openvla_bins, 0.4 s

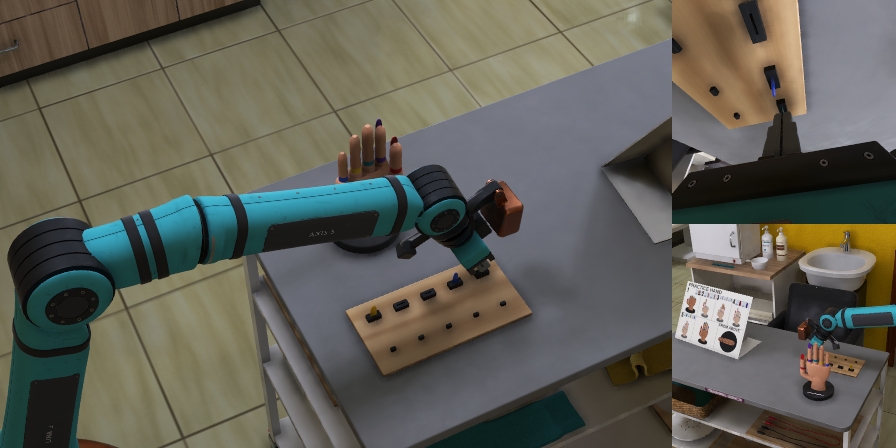R 238 63 1838, 43 44 79, -43 -67 60, 0. Camera 1480, -4 -66 -75

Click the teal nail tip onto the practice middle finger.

128 121 121 128 128 128 1
